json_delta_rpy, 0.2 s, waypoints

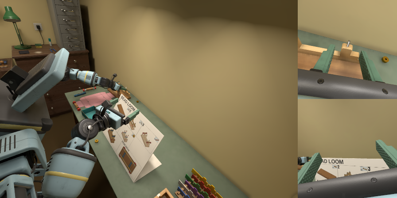R 506 -313 383, 94 35 -7, 35 -94 -3, 110. L 811 273 100, 86 7 -50, 8 -100 -1, 50. Base. Camera 247 -760 770, 55 63 -55, 80 -59 11

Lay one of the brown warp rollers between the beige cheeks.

{"right": {"position": {"x": -0.4, "y": 0.2, "z": 0.2}}, "left": {"position": {"x": -37.5, "y": 3.2, "z": 20.5}, "rotation": {"roll": 1.2, "pitch": 2.8, "yaw": -5.0}}, "base": {"forward": -0.1, "left": 0.0, "turn_left": 0.0}}
